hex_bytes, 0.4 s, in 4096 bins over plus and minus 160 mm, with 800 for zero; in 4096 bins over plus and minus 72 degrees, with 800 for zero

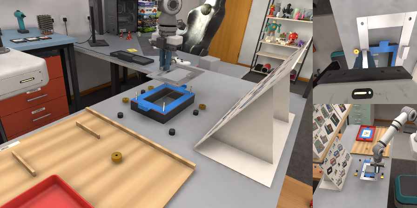R 48 260 800, 0 100 1, 80 0 -60, 13. Base. Camera 369, 3 47 88, 100 -6 0

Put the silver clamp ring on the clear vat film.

3FB8B080C8027FB80DF05800800800
